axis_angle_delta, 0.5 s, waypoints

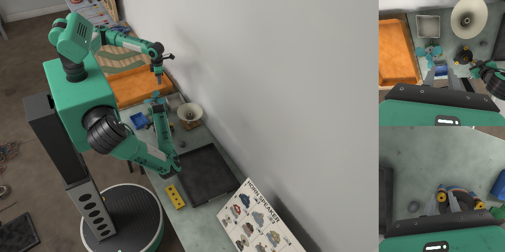R 398 96 873, 1 0 -100, -43 90 0, 31. L 490 292 1121, 0 1 -100, -26 -96 -1, 31. Base. Camera 32 -954 2183, 31 59 -75, 88 -47 0

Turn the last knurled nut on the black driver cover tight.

right position: 0.0 0.0 0.0; rotation: 0.00 0.00 1.00 60.5
left position: 0.0 0.0 0.0
base: 0.0 0.0 0.0
